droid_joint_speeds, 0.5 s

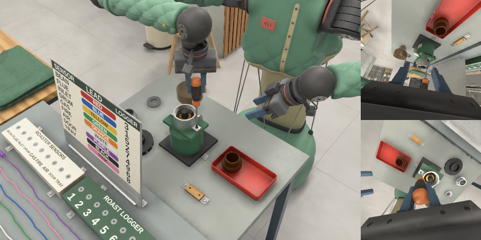R joints 106 33 -85 107 107 -99 -137, 690 -35 298, 0 0 -100, 55 -84 1, 28. L joints 131 57 -125 126 -46 39 142, 624 124 240, 7 -71 -70, 99 10 0, 56. Torso joints 512. Camera 1343 394 989, -55 -42 -72, -56 83 -5

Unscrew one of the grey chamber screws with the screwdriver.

[0.14, 0.00, -0.15, -0.01, 0.09, 0.09, 1.40, 1.00, 0.00, 0.00, 0.00, 0.00, 0.00, 0.00, 0.00, 0.49, -0.001]
